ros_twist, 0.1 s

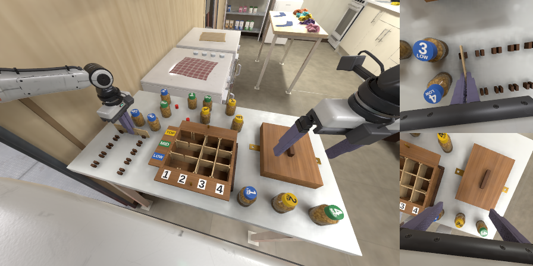R 397 -199 188, 11 2 -99, 21 -98 0, 128. L 448 417 27, 0 0 -100, -100 1 0, 3. Base. Head 15 51. Camera 144 20 501, 61 16 -78, 26 -97 0

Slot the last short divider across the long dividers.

right_twist: {linear: {x: 0.000, y: 0.000, z: 0.000}, angular: {x: 0.00, y: 0.00, z: 0.00}}
right_gripper: {position: 0.128}
left_twist: {linear: {x: -0.001, y: 0.000, z: 0.010}, angular: {x: 0.00, y: 0.00, z: 0.00}}
left_gripper: {position: 0.000}
cmd_vel: {linear: {x: 0.000, y: 0.000}, angular: {z: 0.00}}
head: {pan: 0.00, tilt: 0.00}
